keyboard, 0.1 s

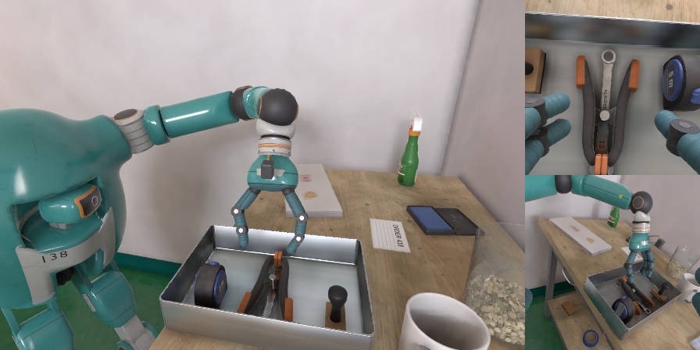R -361 75 335, 81 29 52, 59 -35 -73, 126, tips 0 -75 146, 12 74 147, -12 74 147. L 0 292 408, -10 88 -46, -98 0 21, 68, tips 0 43 146, 12 -42 147, -12 -42 147. Camera 400, -1 38 92, 100 3 0

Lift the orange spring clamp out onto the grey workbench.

L> d1 f8 s1
